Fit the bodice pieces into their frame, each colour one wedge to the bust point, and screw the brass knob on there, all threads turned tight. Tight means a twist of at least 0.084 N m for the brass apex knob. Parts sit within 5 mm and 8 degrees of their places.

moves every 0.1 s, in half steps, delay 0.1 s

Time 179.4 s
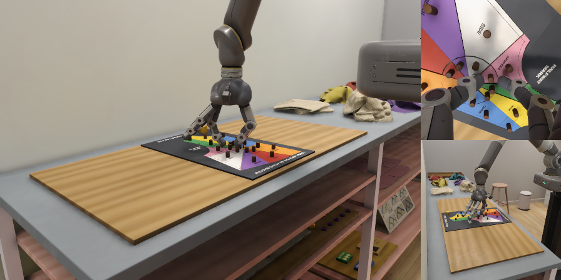C514 R513565498496600501403496525021t500477676i530622659m500521678r470621660e552414454

R496450513500492500500t500491500m500509500
R489452530500484500500
R477460558500470500500r500504496
R468472582500456500500r500503497
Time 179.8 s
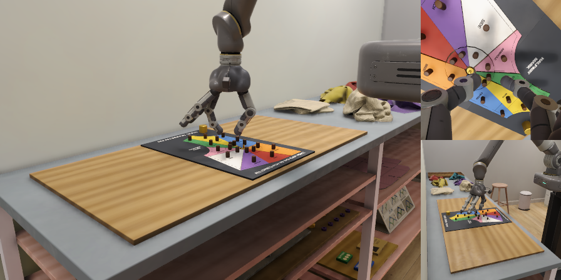C514 R512555501496600501402496519034t500471676i530624657m500528678r470622660e555410452

R461482599498448499500
R459490605499446502500
R460500603499446502500e495576555
R461504597499448502500r500503497
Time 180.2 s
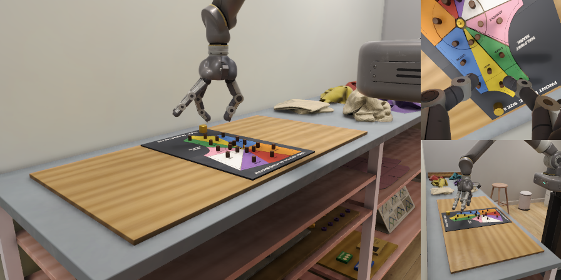C514 R503550525496600498403495476039t500468676i530624657m500530678r470621661e556425466

R465510586501454502500
R471514577501462502500
R472514567501466502500r500503497
R479522552504472501500
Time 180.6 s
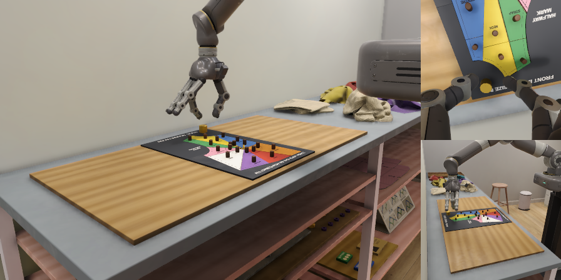C514 R496552541496600496415494448039t500468676i530624657m500530678r470620661e554441474

R485526537504480501500r500503497
R491516518r500503497
Rr500506494
R500500500
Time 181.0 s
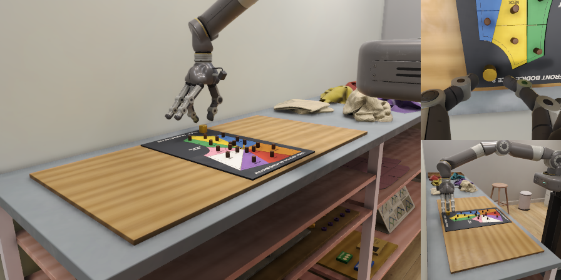C514 R493557549496600496424495436039t500468676i530624657m500530678r470618663e552457477

hold
R499502502500500500500
R500510500
R500522500
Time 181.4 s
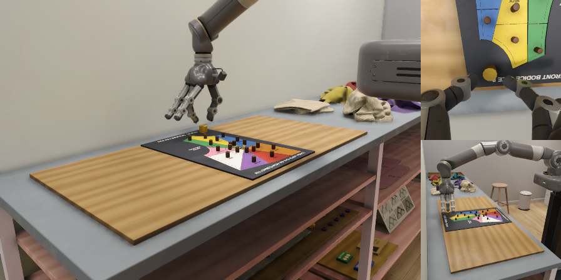C514 R493557550496600496424495436039t500468676i530624657m500530678r470619662e552457477

R500526500
R500524500t500504500m500496500
R500518500t500505500m500495500
R498512499m500495500
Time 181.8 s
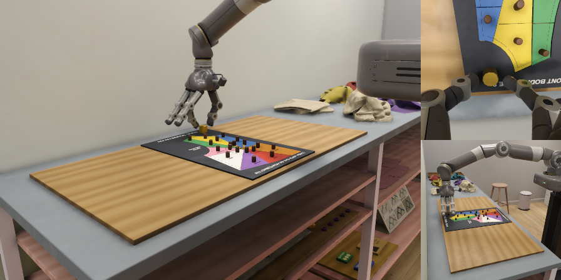C514 R493563549496600496424495436038t500468676i530624657m500530678r470619662e551460477

Rt500505500m500495500
Rt500505500m500495500
Rm500495500
Rt500505500m500495500
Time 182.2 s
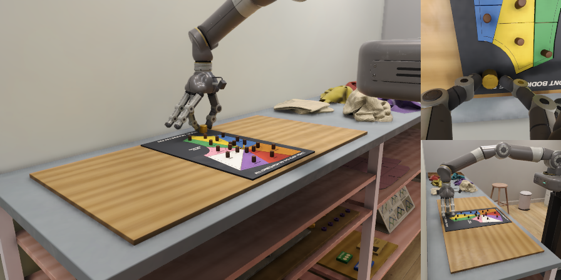C514 R493564549496600496424495436026t500474676i530624657m500524678r470619662e551462477

Rt500501500m500497499
Rt500505498i500497503m500492497r500504497
Rt500508497i500493506m500486495r500499500
R500494500t500510496m500486494r500495504
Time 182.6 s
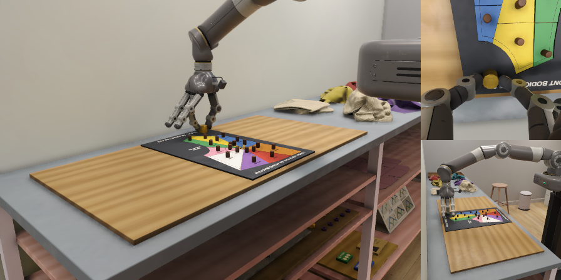C514 R493564549496600496424495436023t500475676i530623658m500521678r470620661e551462477

R500484500t500510497i500492506m500485495r500492506
R500470500i500492506r500492506
R502462499500498500500i500492506r500492505
R507460490500490500500i500492505r500492505
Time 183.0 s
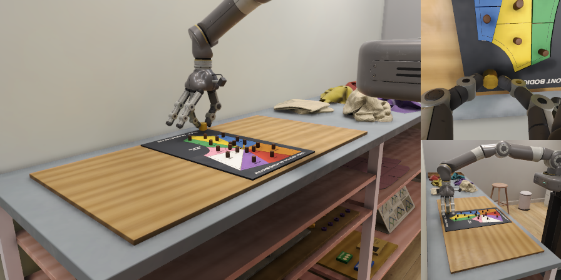C514 R493561549496600497424495436021t500476676i530615665m500521678r470613666e551459477

R515464477500480500500i500492505r500492505
R527470458500464500500i500492505r500492505
R538476440498450499500i500492505r500493504e526408481
R544480427498440499500i500493504e531408478
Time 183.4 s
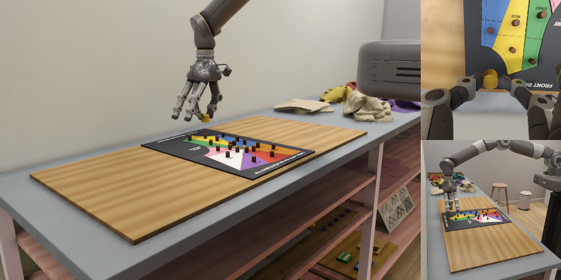C514 R496553544497600496435495424021t500476676i530606671m500521678r470604672e555445475

R548486420498432499500
R551492417498430499500
R551498417500430500500i500498501r500498501
R550502414498428499500
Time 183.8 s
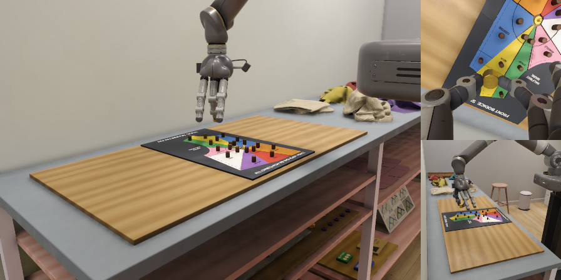C514 R507550527499600495480495402021t500476676i530599675m500521678r470600675e563425471

R552506415499428498500
R550512421499432498500
R545514425498438499500
R533518445498454499500e532490505
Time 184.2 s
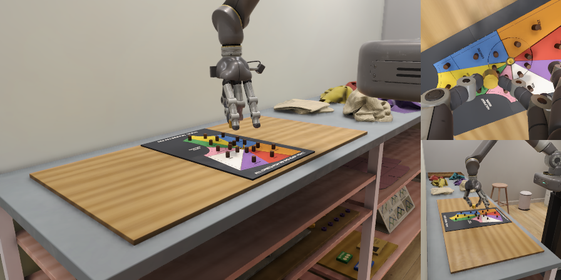C514 R518552508502600496535495406021t500476676i530598675m500521678r470598675e572414467

R522524467498470499500e529508517
R511530484498486499500e513518518
R502530494
R501520498
